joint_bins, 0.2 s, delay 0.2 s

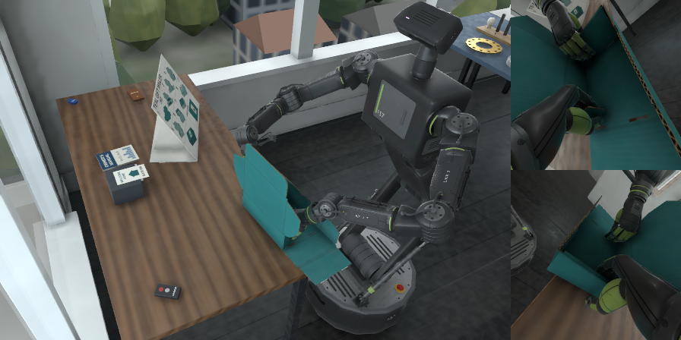R joints 51 32 -54 74 86 -72 -68, 519 -130 32, 9 -1 -100, -6 100 -2, 38, tips 15 22 124, 21 75 126, 4 75 126, -12 75 121, -28 74 109. L joints 71 39 -97 96 60 -35 -3, 508 91 21, 21 10 -97, -40 92 1, 0, tips 16 -42 124, 21 -55 126, 4 -53 125, -12 -51 121, -28 -49 110. Torso joints 440. Base. Camera 1064 841 1134, -36 -66 -66, -89 45 3

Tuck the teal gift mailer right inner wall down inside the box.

128 128 129 131 129 127 129 94 128 128 128 128 127 128 128 126 127 128 128 128 128 128 128 129 129 130 132 125 127 130 0 128 128 128 128 128 128 128 128 128 128 128 128 128 128 128 128 128 128 128
